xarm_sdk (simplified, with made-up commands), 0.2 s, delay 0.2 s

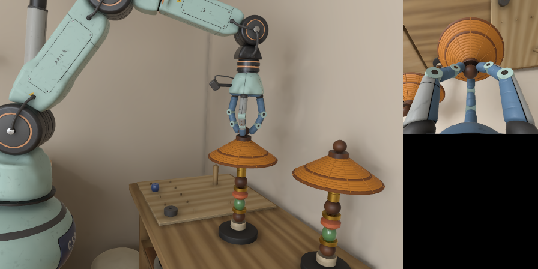R 528 -15 1128, -1 0 -100, 46 89 0, 27, tips 0 -22 147, 18 11 147, -18 11 147. Base. Camera 256 -797 1265, 19 96 -19, 98 -19 3
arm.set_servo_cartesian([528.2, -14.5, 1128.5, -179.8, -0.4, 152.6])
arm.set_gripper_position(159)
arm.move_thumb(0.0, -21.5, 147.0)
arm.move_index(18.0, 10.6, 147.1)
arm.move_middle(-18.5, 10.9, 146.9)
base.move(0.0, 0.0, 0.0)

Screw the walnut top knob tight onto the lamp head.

arm.set_servo_cartesian([528.4, -14.6, 1128.3, -179.8, -0.4, 152.6])
arm.set_gripper_position(49)
arm.move_thumb(0.0, -6.7, 140.9)
arm.move_index(0.4, 0.4, 137.9)
arm.move_middle(-1.5, 0.3, 137.9)
base.move(0.0, -0.2, 0.0)
